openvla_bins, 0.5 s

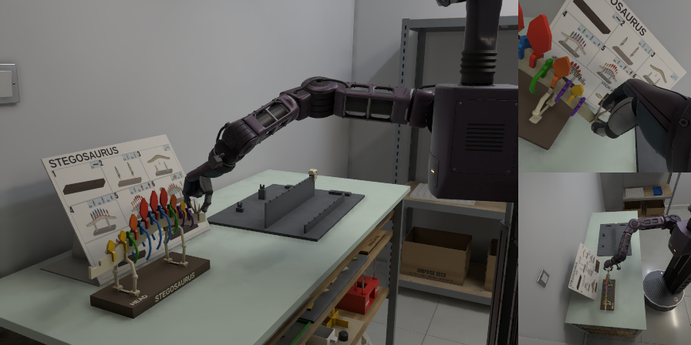R -148 79 1173, -9 97 21, -85 -18 49, 18, tips 12 18 104, 13 61 105, 5 36 62, -8 34 55, -17 32 50. Base. Camera 474, 0 -98 -22

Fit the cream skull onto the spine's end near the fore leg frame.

149 85 154 130 128 116 71 128 126 128 128 130 128 128 128 128 128 128 128 128 128 128 128 128 128
